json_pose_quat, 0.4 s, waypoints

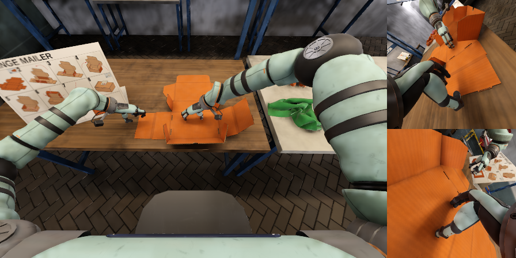R 519 3 814, 14 2 -99, -2 100 1, 67, tips 12 -2 104, 17 77 105, 4 78 105. L 494 265 840, 4 -9 -100, -38 92 -9, 25, tips 14 -14 91, 13 -65 91, 5 -37 62. Base. Head 0 50. Camera 138 2 1337, 52 0 -85, 0 -100 0
{"right": {"position": [0.519, 0.003, 0.814], "rotation": [0.071, -0.012, 0.997, 0.008], "gripper": 0.067, "thumb": [0.012, -0.002, 0.104], "index": [0.017, 0.077, 0.105], "middle": [0.004, 0.078, 0.105]}, "left": {"position": [0.494, 0.265, 0.840], "rotation": [0.009, -0.194, 0.980, -0.046], "gripper": 0.025, "thumb": [0.014, -0.014, 0.091], "index": [0.013, -0.065, 0.091], "middle": [0.005, -0.037, 0.062]}, "base": [0.000, 0.000, 0.000], "head": [-0.001, 0.881]}

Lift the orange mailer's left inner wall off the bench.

{"right": {"position": [0.520, 0.002, 0.805], "rotation": [0.069, -0.014, 0.998, 0.009], "gripper": 0.065, "thumb": [0.013, 0.001, 0.105], "index": [0.018, 0.078, 0.105]}, "left": {"position": [0.496, 0.269, 0.806], "rotation": [0.010, -0.198, 0.979, -0.043]}}
